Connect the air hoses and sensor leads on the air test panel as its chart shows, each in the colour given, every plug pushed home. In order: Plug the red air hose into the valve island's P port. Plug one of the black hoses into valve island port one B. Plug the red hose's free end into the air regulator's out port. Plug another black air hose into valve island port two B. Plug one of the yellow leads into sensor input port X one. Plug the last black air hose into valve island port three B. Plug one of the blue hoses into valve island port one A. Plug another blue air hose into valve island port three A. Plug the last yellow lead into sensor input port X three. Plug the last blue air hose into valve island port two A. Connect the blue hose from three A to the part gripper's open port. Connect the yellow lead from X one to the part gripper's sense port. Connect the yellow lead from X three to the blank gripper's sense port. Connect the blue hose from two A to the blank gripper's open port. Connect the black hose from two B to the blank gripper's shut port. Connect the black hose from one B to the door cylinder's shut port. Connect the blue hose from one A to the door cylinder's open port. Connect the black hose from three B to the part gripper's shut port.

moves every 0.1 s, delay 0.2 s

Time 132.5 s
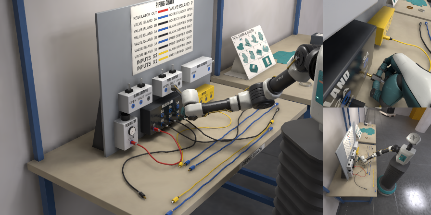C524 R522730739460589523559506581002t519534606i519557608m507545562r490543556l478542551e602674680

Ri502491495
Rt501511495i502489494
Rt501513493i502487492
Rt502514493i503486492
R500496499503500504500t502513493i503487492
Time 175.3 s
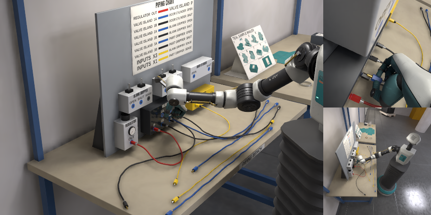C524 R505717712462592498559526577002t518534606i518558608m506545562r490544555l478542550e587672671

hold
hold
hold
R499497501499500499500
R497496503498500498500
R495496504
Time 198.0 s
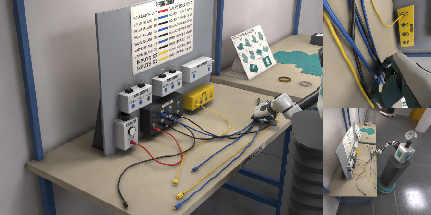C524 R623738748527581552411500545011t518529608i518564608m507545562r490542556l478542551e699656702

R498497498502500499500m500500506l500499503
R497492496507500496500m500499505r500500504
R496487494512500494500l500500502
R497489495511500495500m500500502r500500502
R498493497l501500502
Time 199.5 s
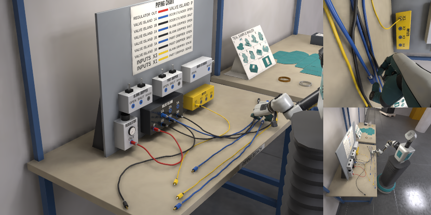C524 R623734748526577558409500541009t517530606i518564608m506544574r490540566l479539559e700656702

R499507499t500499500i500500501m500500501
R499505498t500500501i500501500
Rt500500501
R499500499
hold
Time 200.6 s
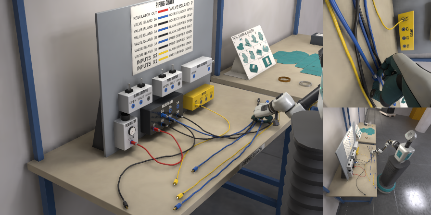C524 R623738749523581554408500538003t517534607i518560608m506543575r490540566l479539560e699652705

Rt501506497i501494497
Rm500500497r500500497l501500497
Rt500507497i501493497m500500497r500500497l501500498
Rm500500497l500500498
Rt501507497m500500497r500500497l500500498
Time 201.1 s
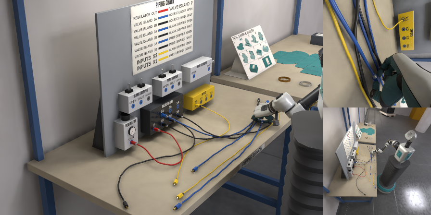C524 R623738749523581554408500538003t518533606i518559607m506543571r490540562l479540556e699652705

Rm500500497l500500498
R499497500m500500497r500501497l500501498
R499494501500499500500
R497492504500498500500m500500497l500501498
R493492510500497500500r499501499
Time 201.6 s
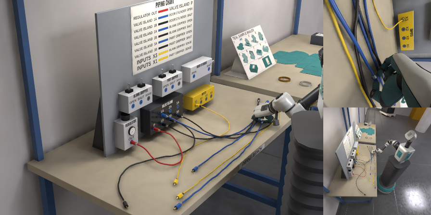C524 R623738749523581554408500538003t518533607i518559608m506544566r491541558l479540553e699651705

R490494517500496499500
R488496522500495499500m500501499r499501499l500501499
R487498524500494500500
R487499524500494500500
R488498524500493500500
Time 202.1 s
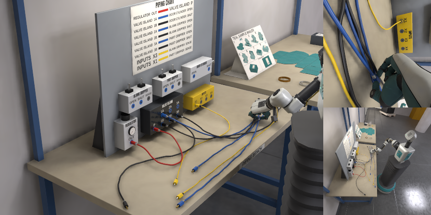C524 R619736756520581556405501532003t518533607i518559608m506544563r490542556l478542551e694645711

R488498524500493500500
R488498524500493500500
R487499524500494501500
R487499523501494501500
R489500521501495500500
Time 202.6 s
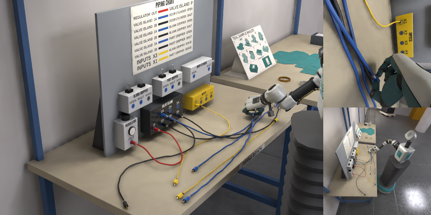C524 R613736768514581557402501522004t518533607i518559608m506544563r490542556l478542551e691649710

R492502515500496500500
R495504508
R498504503500499500500t500504498i500497499
Rt500499500i500499500
R500499499t500498500i500502500
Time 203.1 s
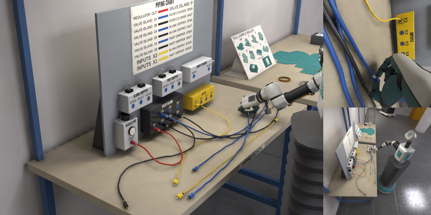C524 R609738776509581558401501515004t518533607i518559608m506544563r490542556l478542551e687658707

Rt500495501i499505499
Rt500495500i499507500m500499503r500499502l500499501
Rt500497500m500500506r501497503l501497503
Rm500499507r500499506l500499504
Rm500500506r500500504l500499503
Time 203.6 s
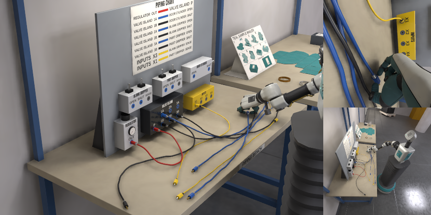C524 R609738776509581558401501515011t518528607i518565607m506544565r490541557l478541551e687660706

R500495497504500499500m500500505r500499503l500501504
R499490494511500498500r500500502l501499504
R499488493514500498500m500500502r500500502l501499504
R499491495r500500502
Rm500500501r500500502
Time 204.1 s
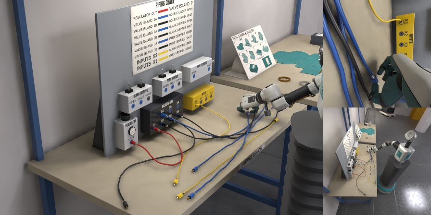C524 R609736775510576564401501515012t518527607i517566608m506544573r490540563l479539558e687660706

R499498499501500500500
Rr500501501
hold
hold
R499498499500500498500
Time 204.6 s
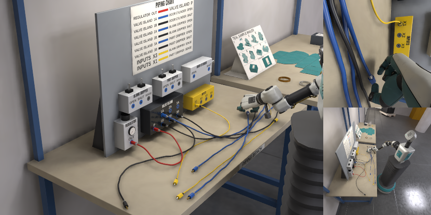C524 R609735775511572569401500515012t518527607i517566608m506543574r490540566l479539560e688660706

R499500499499500496500
R499504499499500495500
R500507499
R500508498500500498500
R500507498
hold
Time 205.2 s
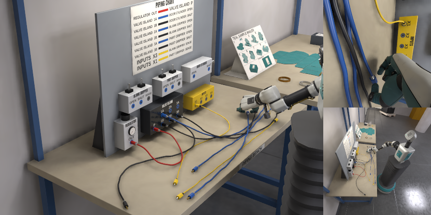C524 R609736775514572568401505515012t518527607i517566608m506543574r490540566l479539560e687663704

hold
hold
Rt500505499i501495500
hold
Rt500504500i501495500
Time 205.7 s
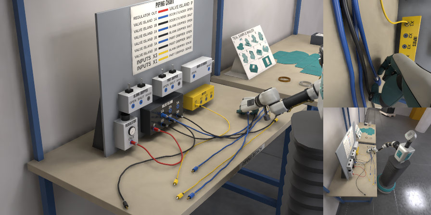C524 R609738774515572568401506515012t518527607i517566608m506543574r490540566l479539560e687665703

Rt500502500i500495500
Ri500495500
Rt500500499i500498499
Rt501509495i502491495m500500498r500500498l500501498
Rt502517492i503484491m500500497r500500497l501500497
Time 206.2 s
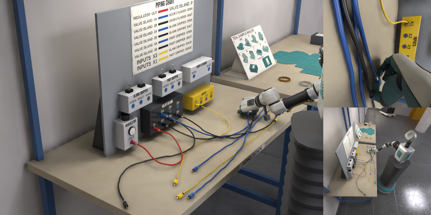C524 R609738774515572568401506515004t518532607i518560608m506543574r490540566l479539560e687665703

R499499499t501513494i502487494m500500497r500500497l501500497
Rm500500497r500500497l501500497
Rt501513493m500500497r500500497
Rt501514493i502488493m500500497r500500497l500500498
Rt501516492i503486492m500500497r500500497l500500498
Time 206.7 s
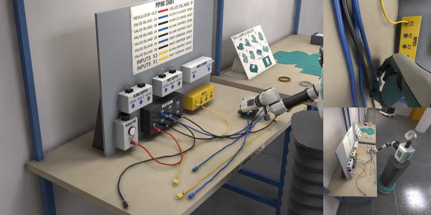C524 R609738774515572568401506515003t518533607i518558607m506544571r490540562l479539556e687665703

Rt502518490i504484490m500500497l500500498
Rt502519489i504482489m500500497r500501498l500501498
Rt502520488i504481488m500500497
Rm500501498r499501498l500501499
Rm500501498r499501499l500501499
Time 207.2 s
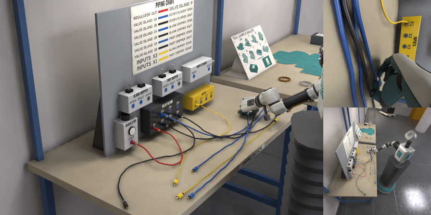C524 R609738774515572568401506515002t518534607i518557608m507544565r490541558l479540552e687665703

hold
Rr500501499l500501499
hold
hold
hold
hold
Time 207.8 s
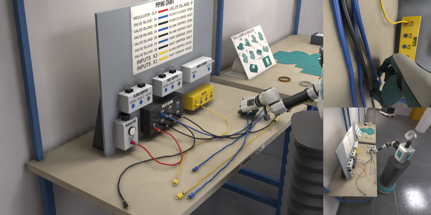C524 R609738774515572568401506515002t518534606i519557608m507545563r490542556l478542551e686665703

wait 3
R500496499
R500493499
R497487500500499499500t502518489i504483489r500501500
R493482500500499498500t501514493i502487493m500501499r500501499
R485477499499498497500t501509495i502491495l500501499
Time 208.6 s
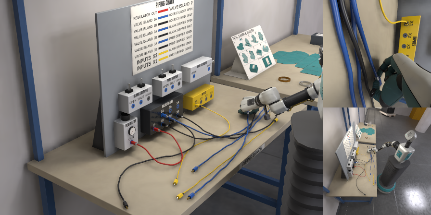C524 R609737774515572568401506515001t518534606i519557608m507545563r490542556l478542551e687664703

R478475497498497495500
R467473493496494494500
R461473488495491493500t501510495l501499501
R455474483494487494500t501511495i501489495m500500501
R454477478493485495500t501510495i501490495
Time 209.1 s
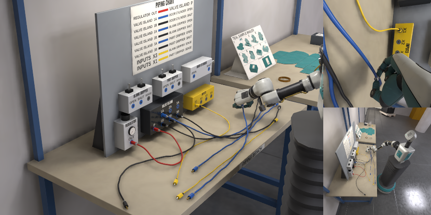C524 R599727773516573566401513509002t518534606i519557608m506546562r490543555l478543550e684659708

R453482474493483497500
R453485472493481498500t501511495i502489494
R454490470494480500500t502513493i503487492
R455492470495480502500t502515492i503486491
R457496469496480503500t502517490i503484489
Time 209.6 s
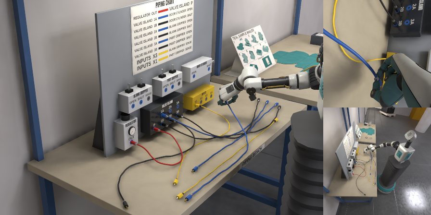C524 R577719762503579561404519481002t517534607i518557608m506546563r490543555l478542551e672664708

R457497470497479504500t503519489i504482488
R459497469498479505500t503521487i504481486
R460495469498480506500
R462492469499480507500
R463488470500481507500
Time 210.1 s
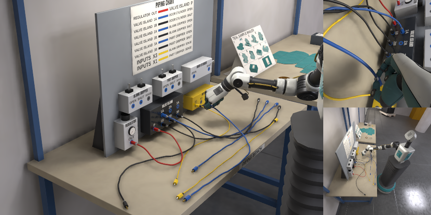C524 R555718748479582554415512449002t517534607i519557608m506546563r490543555l478542551e658674702

R465485472500481508500
R467484476500483507500
R470487483500486506500
R472491489501490505500
R476499498500494503500t503519489i504482488
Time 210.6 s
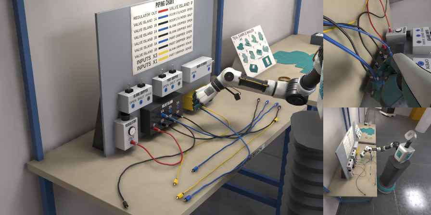C524 R537712735455578543433503426003t517534607i518557608m506546563r490543555l478542551e645677698

R478505504500496502500t502515492i503485491m500500499
R482507508t501510495i502489494l500501499
R486507508i502490494
R491504506t502513493i503488492
R495503504t502512494
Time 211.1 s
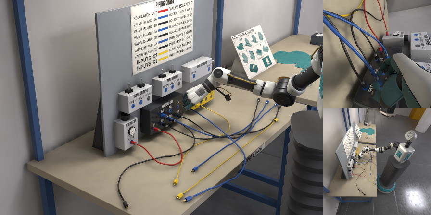C524 R526714735449576539440500420003t517533607i518557609m506546562r490543555l478542550e632676694

R498500501t502510495i499490494l500499501
hold
Rm500500501
hold
hold
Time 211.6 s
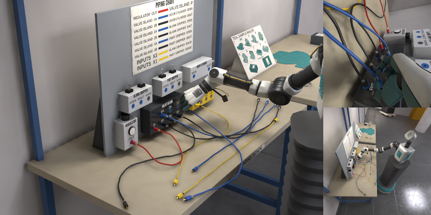C524 R524715737449576539439500420003t517534607i520557609m506546562r490543555l478542551e627674694

hold
hold
R502498499
hold
hold
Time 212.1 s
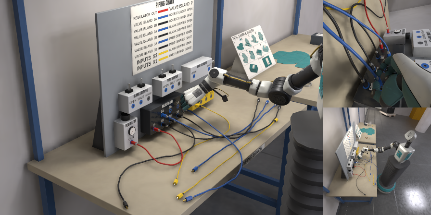C524 R524715737449576539439500420003t517534607i520557609m506546563r490543555l478542551e627674694

hold
R499497501497500496500
R497496503494500493500
R495495504494500493500
R495497503
R496498503
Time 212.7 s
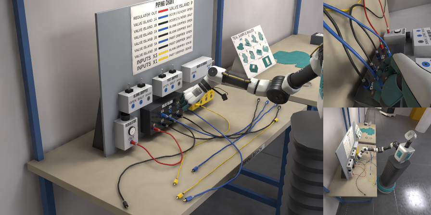C524 R523715738452580537439500420003t517534607i520557609m506546563r490543555l478542551e623672694

R497497502
R499497501
Rt502512494i501489493r500500501
Rt502514493i502487492
Rt502516491i502485490
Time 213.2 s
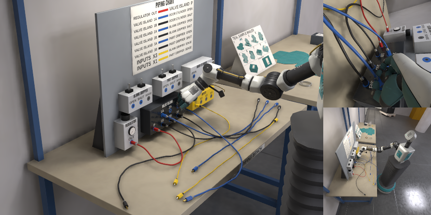C524 R521715739455582534440500420003t518533607i519557609m506546563r490543555l478542551e618668694

Rt503518490i504483489
R501498500502500503500t502517490i504484489
R501498500506500508500t501513493i502487492r500500499
R502498501509500512500
R502497500510500513500t501512494i503488493
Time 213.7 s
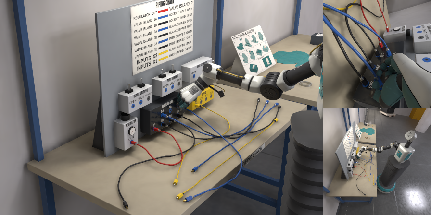C524 R521715739454582535440500420003t518533607i518558609m506546563r490543556l478542551e618669694

R501497500511499514500t501511495i503489494
R500498499511499514500t500510495
R500498498t500509496i496492494
R499497498499500500500t500507497i496493495
R499496499495500494500t501508496
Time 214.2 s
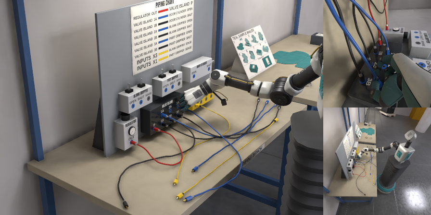C524 R521715740438564546440500420002t519533607i524556608m506546563r490543555l478542551e629676694

Rt501509496i500491495
hold
hold
hold
R501498501500497499500t501515492i503486492m500499501r500500501l501500501
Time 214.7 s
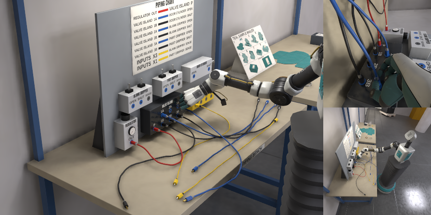C524 R521715739440567544441500420003t519533607i518558608m506546563r490543555l478542551e628675694

R501497502500493500500t502523485i505479485r500500502
R501497503500491500500t503527482i506476481r500500501
R500497503500492500500
R499497502500495500500m500500499l500500499
R498497502500497500500r499500499
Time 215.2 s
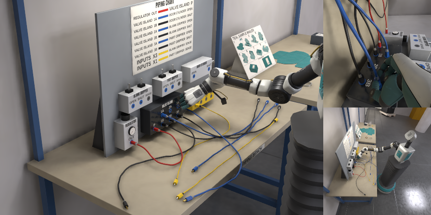C524 R521715740437567540446500416003t519533607i518558608m506545564r490543557l478542552e626673695

hold
hold
hold
hold
hold
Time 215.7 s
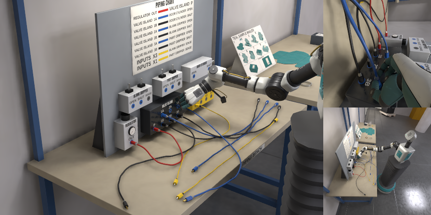C524 R520714740435567536451500413002t520534607i518558608m507545563r489543556l478542551e624670696

R498497500500502500500
R496496501500503500500
R494496503
R493495504
R492496505t501526481i506475481
R492496506501500500500
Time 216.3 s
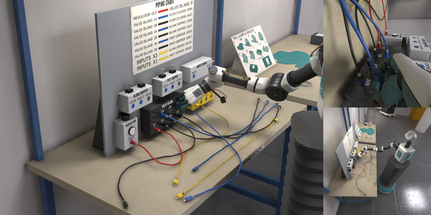C524 R520714740436567538449499414002t520534607i518558608m507545563r489543556l478542551e623670696

R491496506501499500500
R492496506
R494496504500499500500
hold
R495495504
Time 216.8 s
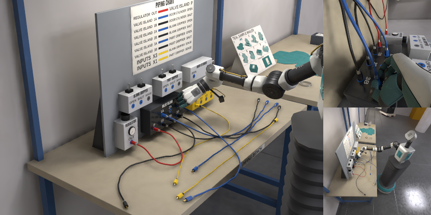C524 R518714742436567537450500414002t522534606i518558608m507545563r489543556l478542551e619668696

hold
hold
R497496502
R500496500
R502497498
R504497496500499500500
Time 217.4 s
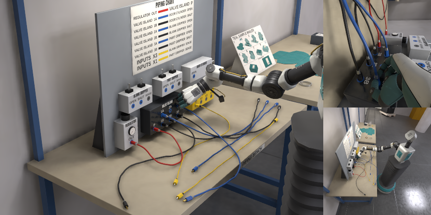C524 R518714742435567537450500413002t521534606i518558609m507545563r489543556l478542551e619668696

hold
hold
hold
Rt500514491i503486491
Rt500500499i500499500
Rt500498500i500502500
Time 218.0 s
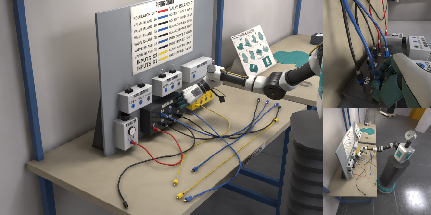C524 R519714741435567537451500413002t521534607i518558609m507545563r489543556l478542551e622669696

Rt500495501i499505500
Rt499492500i499509499m500499503r500499502l500499501
Rt498494500i499507498m500499506r500499504l501497503
Rt498498499m500500506l501498505
Rt498501499i500500499m500500506r500499506l501499503
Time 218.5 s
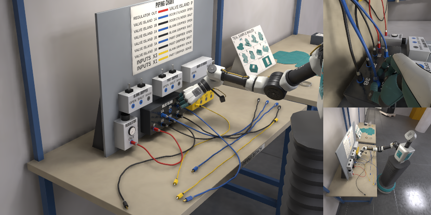C524 R519714741435567536451500413012t520527607i517565609m507544564r490542557l478541552e622669696

R502496498m500500505l501500502
R504493497m500500504r500499505l500500502
R508488495t499501500r500500502l500500502
R513483494r500500502
R522479494m500500501l501500502
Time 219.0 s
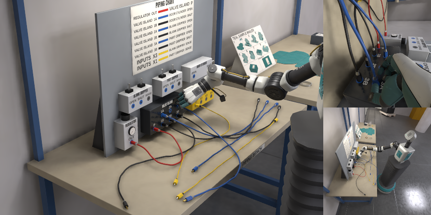C524 R520713741435567536451500413013t518527606i517566608m507544573r490540565l478539557e623670696

R532476495
R540478496
R542482498l500500501
R537487499
R527491499
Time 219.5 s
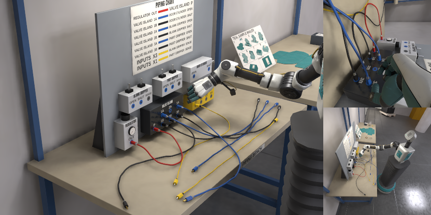C524 R533704739435567537451500413012t517528607i517566608m507544574r490540566l479539559e641671703

R515494498
R506497498
hold
hold
hold
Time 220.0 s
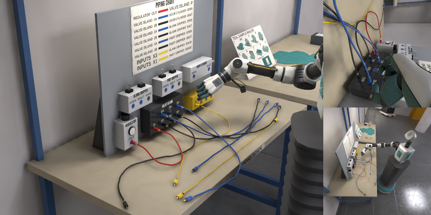C524 R543701739435567536451500413012t517528606i517566608m507544574r490540566l478539559e656664710

R501498499
B500495498
B500486495
B500476492
B500468490
B501461488
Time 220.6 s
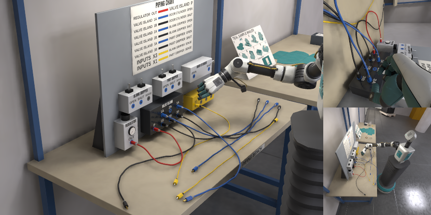C524 R544700741435567537450500413012t517528606i517566608m507544574r490540566l478539559e657664712

B501456487
B500454486
B500454486
B500458486
B500464488
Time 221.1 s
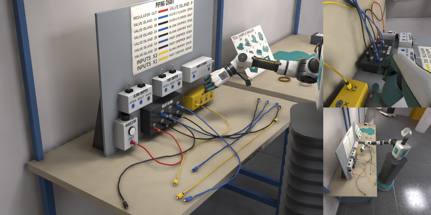C524 R554701766437567539447499415012t517528606i517566608m507544574r490540566l478539559e666664731

B500471490
B500480494
B500489497
hold
hold
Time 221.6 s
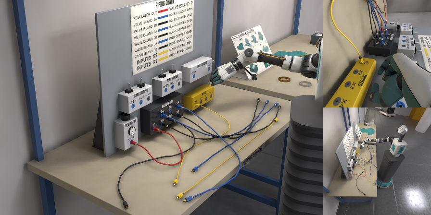C524 R565701787438567542444499417012t517528606i517566608m507544574r490540566l478539559e675664747

hold
hold
hold
hold
hold
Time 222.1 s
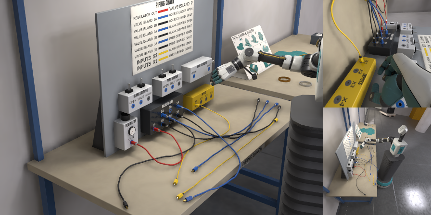C524 R565701787439567542443500418012t517528606i517566608m507544574r490540566l478539559e676664748

hold
R503499497500502500500
R507501495500504500500
R513504493500508500500
R517505490500512500500
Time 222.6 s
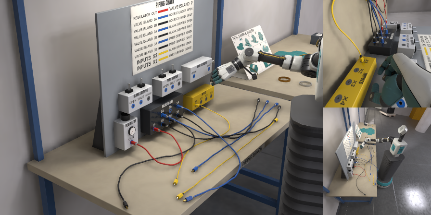C524 R565701787439567542443499418012t517528606i517566608m507544574r490540566l478539559e676664748

R523507487499516500500
R526508484499517500500
R527509483499518500500
R526509483500518500500
R525509484500518500500
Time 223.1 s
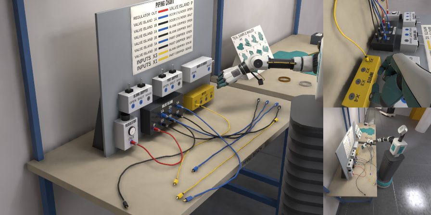C524 R574705783449568553428499431012t517528606i517566608m507544574r490540566l478539559e690661748

R526509484499518500500
R527510484499519500500
R529510483499521500500
R530511483500522500500
R530511483500522500500
